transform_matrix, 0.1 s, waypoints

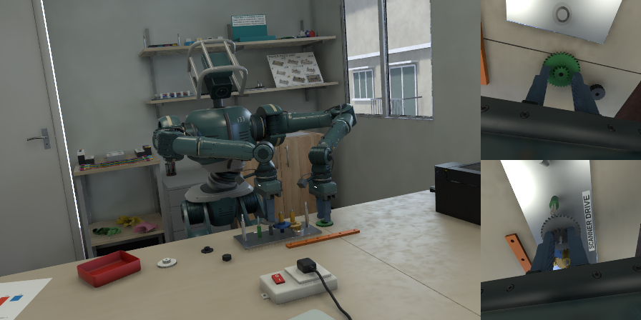R 504 2 821, -1 0 -100, -100 0 1, 20. L 486 203 778, 0 0 -100, -100 0 0, 33. Base. Camera 1726 -459 1233, -94 29 -17, 31 94 -10
right matrix: 0.004 -1.000 -0.009 0.504 -1.000 -0.004 0.002 0.002 -0.002 0.009 -1.000 0.821; gripper: 0.020
left matrix: 0.002 -1.000 -0.001 0.486 -1.000 -0.002 -0.001 0.203 0.001 0.001 -1.000 0.778; gripper: 0.033
base: 0.000 0.000 0.000

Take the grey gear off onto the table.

right matrix: 0.003 -1.000 -0.003 0.503 -1.000 -0.003 -0.001 0.001 0.001 0.003 -1.000 0.841; gripper: 0.014
left matrix: -0.003 -1.000 0.003 0.486 -1.000 0.003 0.001 0.203 -0.001 -0.003 -1.000 0.791; gripper: 0.028
base: 0.000 0.000 -0.001
